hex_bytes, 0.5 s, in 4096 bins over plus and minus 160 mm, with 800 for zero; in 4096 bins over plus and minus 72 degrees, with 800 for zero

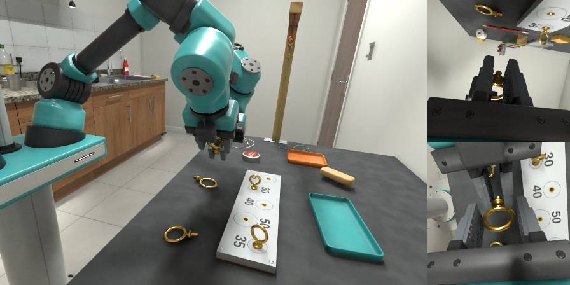R 14 166 487, 16 82 55, 97 -1 -26, 45. L 22 198 514, -22 58 -78, 96 0 -27, 16. Camera 331, 2 33 95, 100 -6 0

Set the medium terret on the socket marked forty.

7FE7FC8017FE801805FDC800800800800800800FEF
